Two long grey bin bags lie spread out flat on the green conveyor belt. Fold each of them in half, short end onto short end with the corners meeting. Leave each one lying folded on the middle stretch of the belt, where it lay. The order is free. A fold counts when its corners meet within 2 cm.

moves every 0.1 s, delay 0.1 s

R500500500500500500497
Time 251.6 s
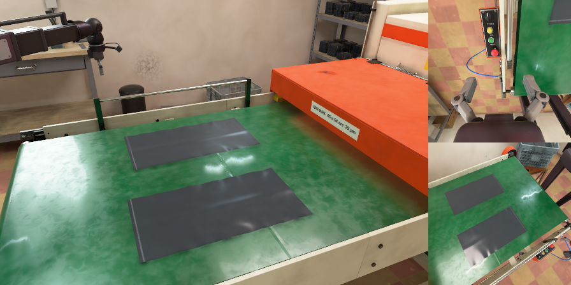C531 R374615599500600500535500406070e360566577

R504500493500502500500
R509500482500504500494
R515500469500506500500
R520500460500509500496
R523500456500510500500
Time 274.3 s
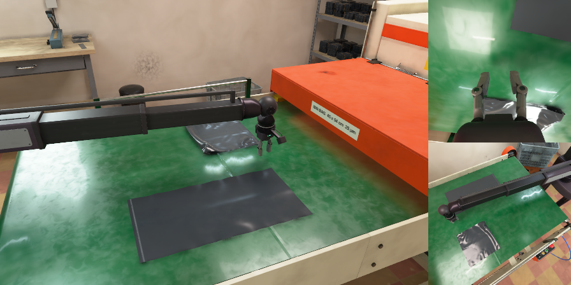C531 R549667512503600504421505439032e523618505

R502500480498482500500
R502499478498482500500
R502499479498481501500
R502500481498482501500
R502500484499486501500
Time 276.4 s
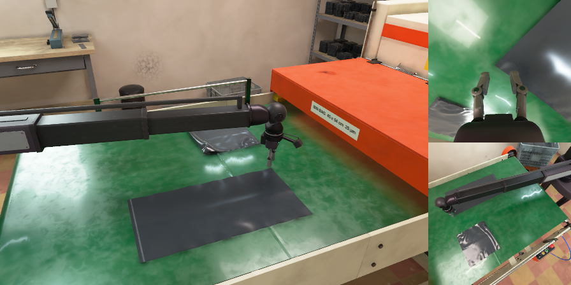C531 R553666498500600500458500409032e527618495

R500509500e500509500
R500516500e500516500
R500519500e500519500
R500515500e500515500
R500507500e500507500
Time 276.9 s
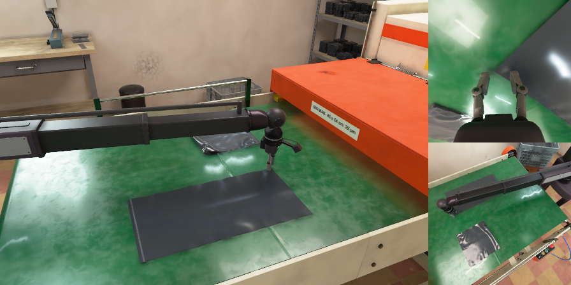C531 R553673498500600500458500409032e527625495

hold
hold
hold
hold
R500500499500500500491
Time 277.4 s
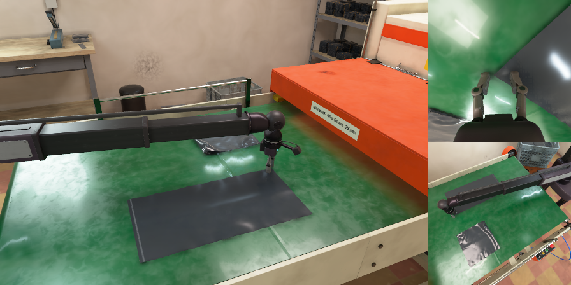C531 R553674498500600499458499409032e527625495

R499500497500500500484
R498500496
R498500495501500500477
R498500495
R498500495500500500468
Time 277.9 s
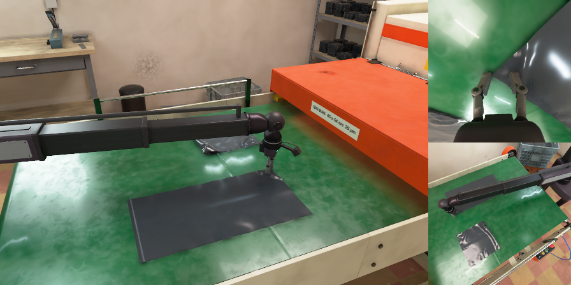C531 R552674496500600500458500409031e527625493

R498500496
R499501497501500499500
R499501498506500497500
R499500498512500495500
R499498495515500493500
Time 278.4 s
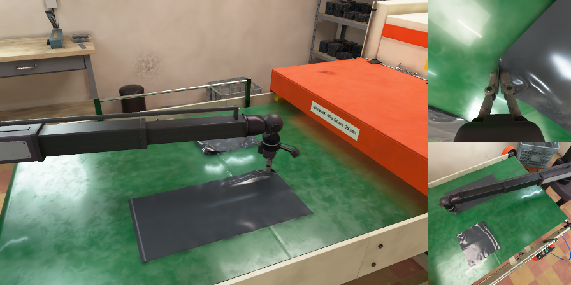C531 R551674494503600505459506409002e525625490

R497496493517500492500
R496493491517500491500
R495489491517500490500
R495488489516500490500
R494486487516500490500
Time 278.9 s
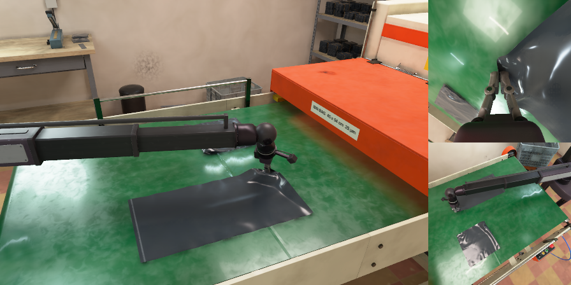C531 R549670490518592534462539416002e515625474

R492484483516501489500
R491482481515501489500
R491483481513501490500
R492485484511500491500
R495491490506500495500
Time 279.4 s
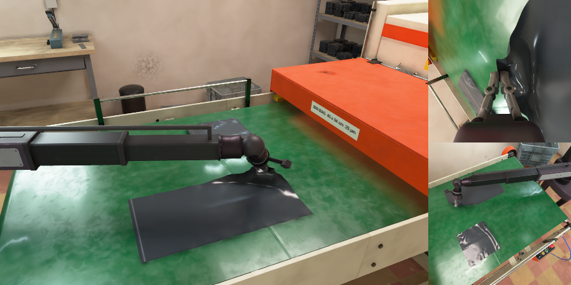C531 R545662481535575556471566430002e503625456

hold
hold
R500499500500500500500
hold
hold
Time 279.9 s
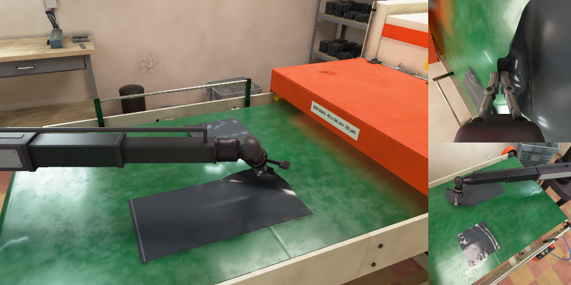C531 R544660479537572559473569433002e500625452

R496498488501500499500
R490497475501501497500
R484495463501501496500
R480495458502501495500
R478495454502502496500
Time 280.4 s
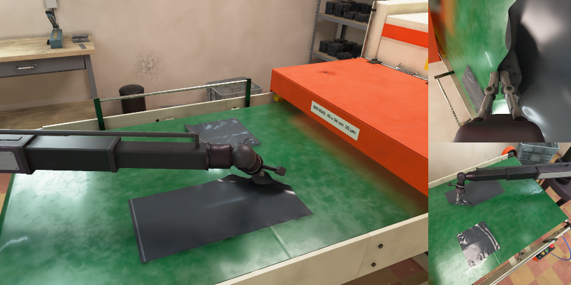C531 R538659465542568560476572434002e492625438

R476496455501502496500
R476498456500502497500
R476499455500504499500
R476500455500505500500
R474500457500506500500
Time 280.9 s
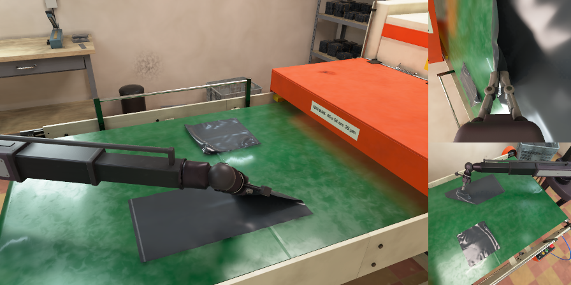C531 R526658442548566558476573436002e479625421

R470501459500508501500
R465501464500509501500
R459501473501512502500
R456501482502514503500
R456501491503516504500
